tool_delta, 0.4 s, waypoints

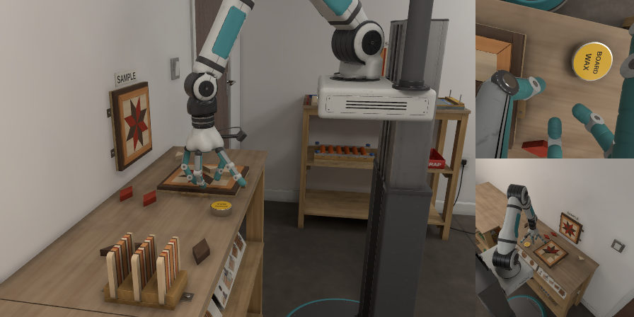R -84 387 1055, 4 100 4, -80 6 -60, 45, tips 0 -31 147, 112 -36 130, 18 25 147, -18 25 147, -109 -35 133. Base. Camera 465, 0 30 95, 100 0 0

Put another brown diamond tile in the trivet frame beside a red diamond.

R612581506497503551501t500500500i502500498m500500500r500500500l496499496 B500500500
